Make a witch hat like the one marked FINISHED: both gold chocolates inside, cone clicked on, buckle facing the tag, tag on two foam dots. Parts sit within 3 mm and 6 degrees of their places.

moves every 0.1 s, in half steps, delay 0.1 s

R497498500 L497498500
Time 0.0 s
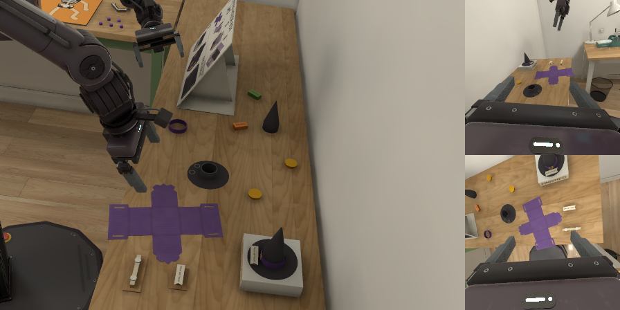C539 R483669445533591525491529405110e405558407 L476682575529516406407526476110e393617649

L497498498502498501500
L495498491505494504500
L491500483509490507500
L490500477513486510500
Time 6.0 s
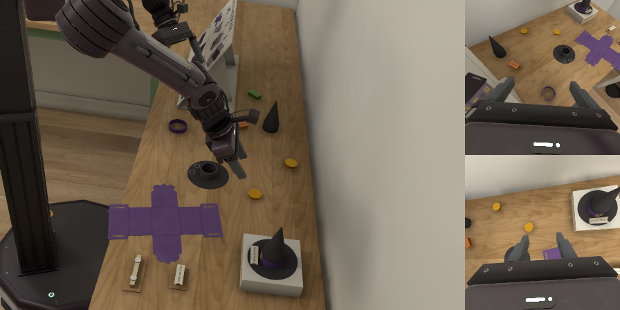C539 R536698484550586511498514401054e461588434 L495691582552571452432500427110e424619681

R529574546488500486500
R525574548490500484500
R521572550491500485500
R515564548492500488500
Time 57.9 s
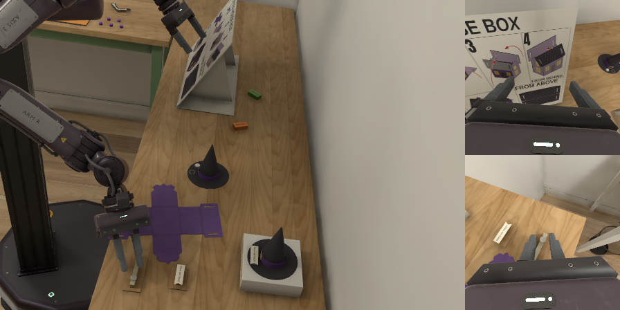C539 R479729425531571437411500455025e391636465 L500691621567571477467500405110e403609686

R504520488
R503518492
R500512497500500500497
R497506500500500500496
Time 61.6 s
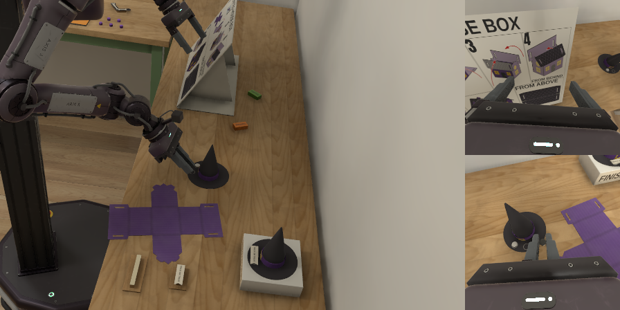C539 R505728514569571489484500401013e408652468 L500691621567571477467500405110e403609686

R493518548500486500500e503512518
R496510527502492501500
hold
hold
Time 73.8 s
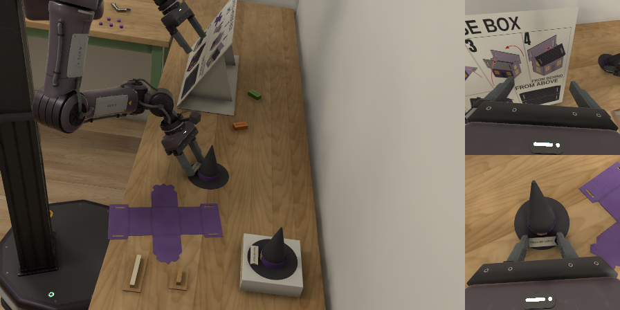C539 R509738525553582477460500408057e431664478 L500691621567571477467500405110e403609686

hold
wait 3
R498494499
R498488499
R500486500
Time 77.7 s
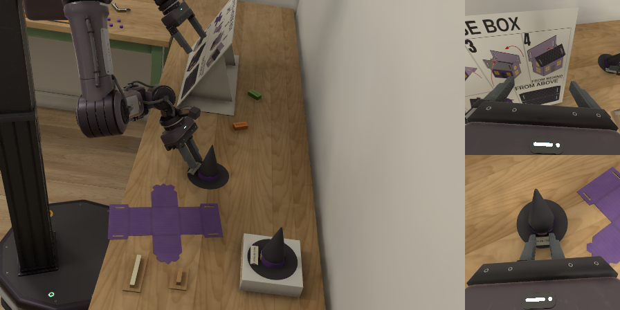C539 R508735525553582477461500408024e456656466 L500691621567571477467500405110e403609686

R501498496e549468483
Re548466485
Re537470489
Re526478490
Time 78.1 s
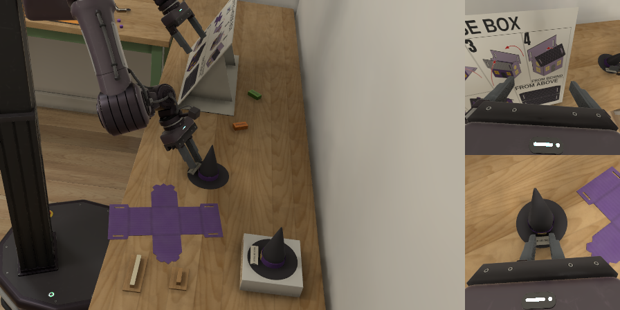C539 R508735525553582477460500408024e468649463 L500691621567571477467500405110e403609686

Re523480493
Re519482495
R493492502502500501535e519482495
R479474507
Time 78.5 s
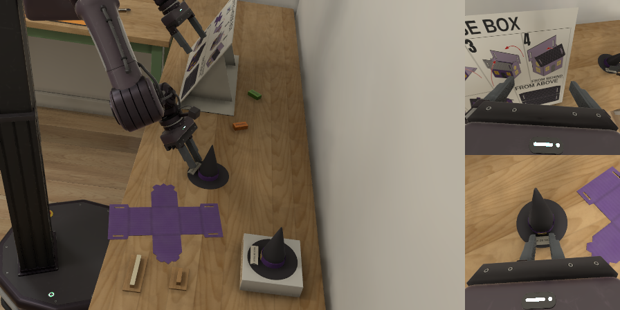C539 R508735525553582477461500408024e474644462 L500690621567571477467500405110e403609686

R466454511
R455444518
R451442520
R455446518
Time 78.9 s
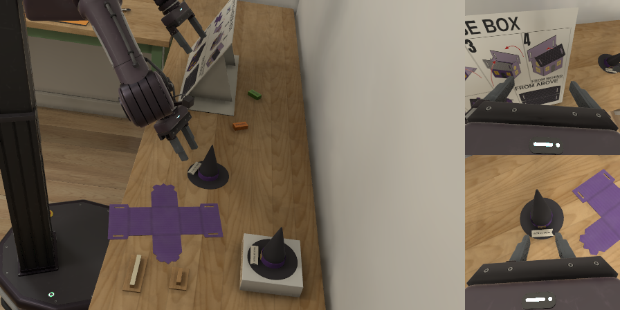C539 R502726528552582478461500408057e479640461 L500691621567571477467500405110e403609686

R463456514
R473470509
R483482505
R492492501
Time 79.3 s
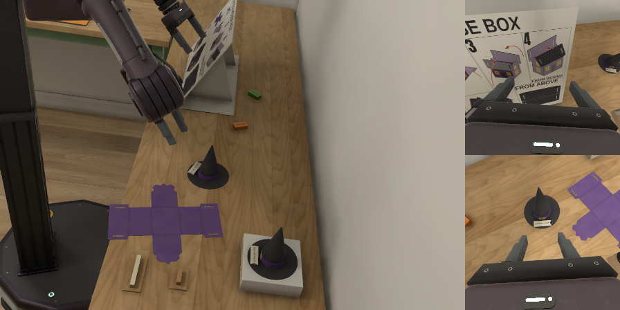C539 R494716532552582478461500408059e483637463 L500691621567571477467500405110e403609686

hold
hold
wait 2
R497498500
hold
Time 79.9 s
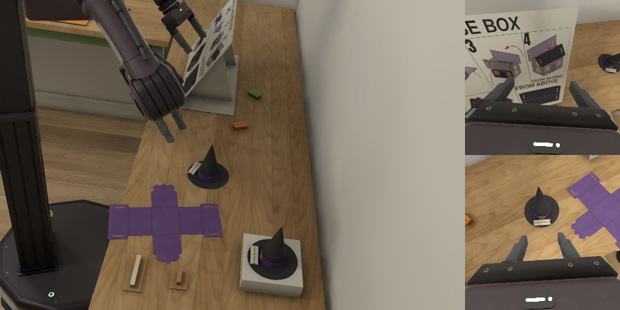C539 R493715532552582478461500408059e483637463 L500691621567571477467500405110e403609686

R497500500
hold
hold
hold
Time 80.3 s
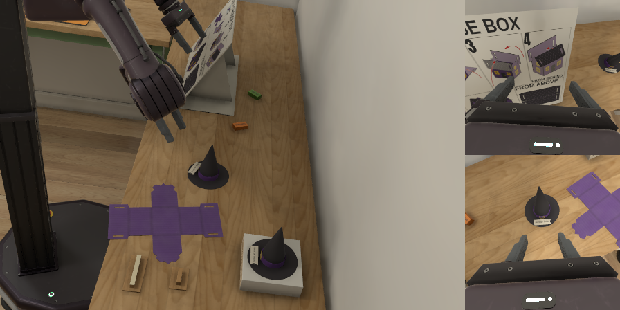C539 R493715532552582478461500408059e483637463 L500691621567571477467500405110e403609686

hold
hold
hold
hold
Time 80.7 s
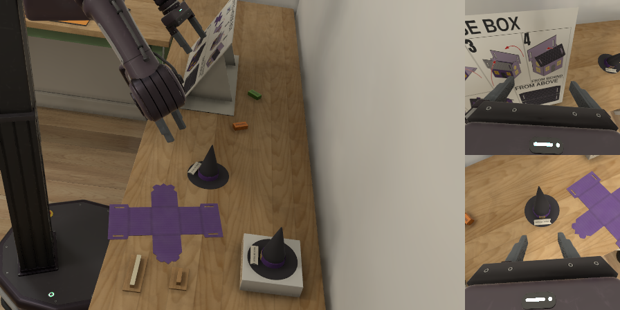C539 R493715532552582478461500408059e483637463 L500691621567571477467500405110e403609686

done
